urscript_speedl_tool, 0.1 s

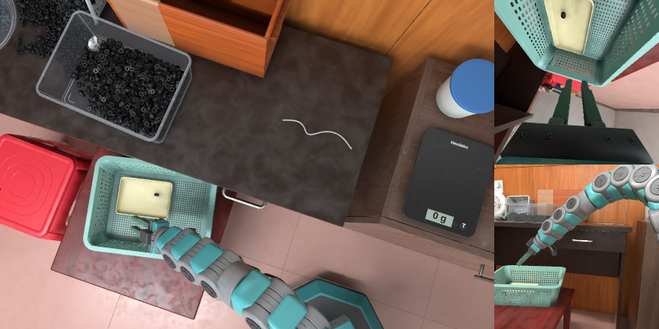R -318 1182 -17, -68 69 25, -12 23 -97, 18. Camera 1782, -1 99 12, 100 1 0

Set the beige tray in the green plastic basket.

speedl(in_tool([-0.002, 0.003, -0.004, 0.00, 0.00, 0.00]), a=5)
rq_move(198)
